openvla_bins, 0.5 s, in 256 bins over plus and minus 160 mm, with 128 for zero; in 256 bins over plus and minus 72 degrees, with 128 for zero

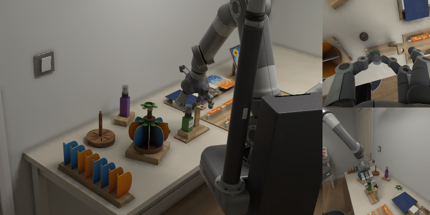R 115 -3 1964, -15 70 70, 84 -28 47, 19, tips 0 -21 174, 30 95 176, 0 22 177, -30 95 176. Base. Camera 1050, 5 -88 -46

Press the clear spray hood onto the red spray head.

129 120 123 128 128 128 7 128 128 128 128 128 128 128 128 128 128 128 128 128 128 128
